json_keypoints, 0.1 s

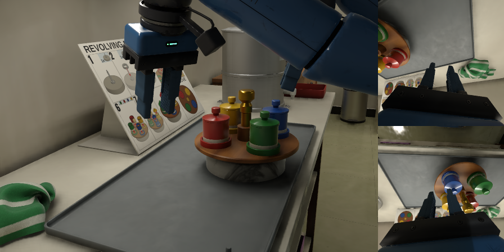R 397 -91 175, 29 7 -96, -22 98 0, 30. L 541 238 193, 25 -16 -95, 52 85 0, 30. Base. Camera 272 687 324, 41 -86 -30, -91 -42 -3
{"right": {"points": [363.0, -98.9, 290.0, 403.1, -115.4, 175.3, 391.9, -66.2, 175.5]}, "left": {"points": [510.3, 256.7, 307.3, 553.7, 259.4, 192.7, 527.4, 216.3, 192.8]}, "base": [0.0, 0.0, 0.000]}

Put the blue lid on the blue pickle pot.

{"right": {"points": [358.4, -158.5, 299.1, 398.3, -175.3, 184.3, 387.2, -126.1, 184.3]}, "left": {"points": [509.6, 256.3, 308.0, 553.0, 259.2, 193.4, 526.7, 216.1, 193.4]}, "base": [0.1, 0.0, 0.000]}
